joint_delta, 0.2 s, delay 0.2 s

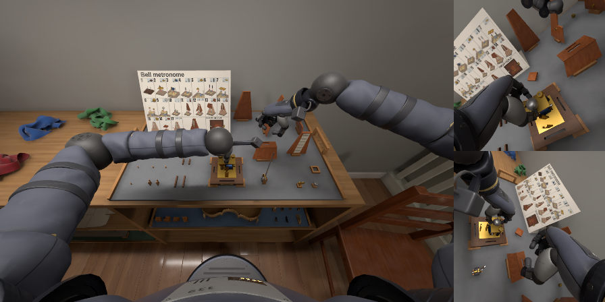R joints 87 53 -83 108 87 -58 5, 535 -148 1026, 0 0 -100, 64 77 0, 11, tips 17 29 106, 17 66 108, 6 43 74, -10 40 66, -21 39 59. L joints 73 22 -87 110 38 -89 88, 506 2 923, -1 -2 -100, -100 -1 1, 17, tips 15 -25 125, 15 -69 125, 6 -45 65, -10 -43 57, -22 -42 52. Torso joints 703. Base. Head 0 50. Camera 127 0 1410, 64 0 -77, 0 -100 0

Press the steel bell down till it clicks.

R500500500500500500500501t500500500i500500500m500500500r500500500l500500499 L500500500500500500500505t500503500i500497500m500500505r500501504l501502503 B500500500 E501500
